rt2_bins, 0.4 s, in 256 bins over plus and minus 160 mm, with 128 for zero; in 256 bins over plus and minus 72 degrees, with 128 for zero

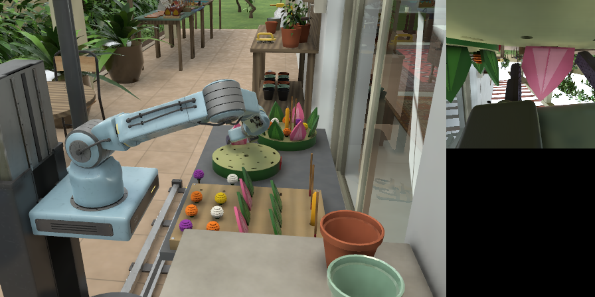R 473 412 44, -18 78 -59, -90 -37 -22, 72. Base. Camera 576 -1049 629, -12 91 -40, 99 13 -1

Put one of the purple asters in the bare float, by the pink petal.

0 129 98 142 119 126 124 110 128 128 128
